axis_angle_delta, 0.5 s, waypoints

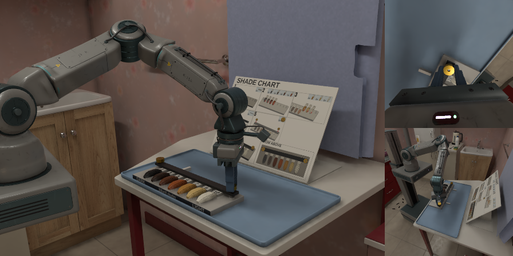R 550 -213 59, 0 1 -100, -76 -65 -1, 25. Base. Camera -50 -1037 510, 49 83 -27, 85 -52 -5

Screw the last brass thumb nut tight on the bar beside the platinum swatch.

position: 0.1 -0.3 -0.1; rotation: -0.75 -0.66 0.00 0.5; gripper: 3.6
base: 0.0 0.0 0.0
